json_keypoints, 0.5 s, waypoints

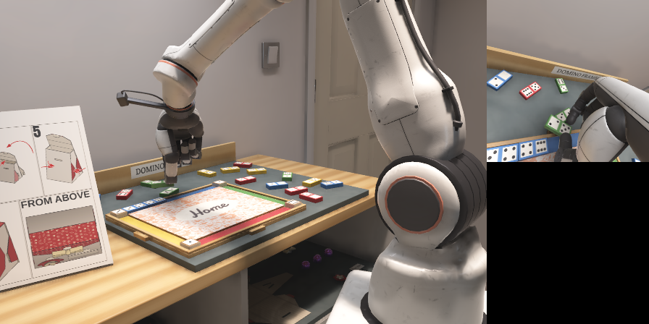R 632 -258 61, 0 5 -100, 55 -84 -4, 9, tips 25 45 155, 25 86 157, 9 64 89, -14 60 80, -31 59 73. Base. Camera 50 648 372, 39 -89 -24, -92 -40 -2
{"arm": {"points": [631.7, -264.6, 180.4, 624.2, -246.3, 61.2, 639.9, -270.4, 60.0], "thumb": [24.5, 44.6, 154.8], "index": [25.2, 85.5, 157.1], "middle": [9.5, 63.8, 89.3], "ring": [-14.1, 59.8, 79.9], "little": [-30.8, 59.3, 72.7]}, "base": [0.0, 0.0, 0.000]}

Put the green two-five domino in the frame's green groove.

{"arm": {"points": [528.0, -355.8, 177.6, 533.6, -334.7, 59.2, 529.6, -354.2, 57.2], "thumb": [25.5, 51.0, 152.4], "index": [26.3, 79.2, 154.3], "middle": [9.5, 64.1, 89.3], "ring": [-14.2, 60.4, 79.3], "little": [-30.2, 59.2, 72.6]}}
